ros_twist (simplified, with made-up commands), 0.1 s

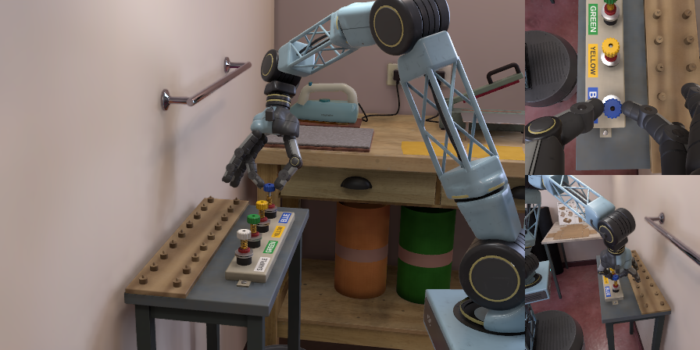R 505 -363 102, 10 43 -89, 97 -24 0, 23, tips 0 -24 175, 30 96 176, 0 22 177, -30 94 177. Camera 495 1294 607, 2 -96 -28, -100 -2 0

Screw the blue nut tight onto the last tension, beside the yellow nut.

twist: {linear: {x: 0.000, y: -0.001, z: -0.009}, angular: {x: 0.00, y: 0.00, z: 0.00}}
gripper: {position: 0.008}
thumb: {thumb_x: 0.000, thumb_y: 0.000, thumb_z: 0.000}
index: {index_x: 0.000, index_y: 0.000, index_z: 0.000}
middle: {middle_x: 0.000, middle_y: 0.000, middle_z: 0.000}
ring: {ring_x: 0.000, ring_y: 0.000, ring_z: 0.000}
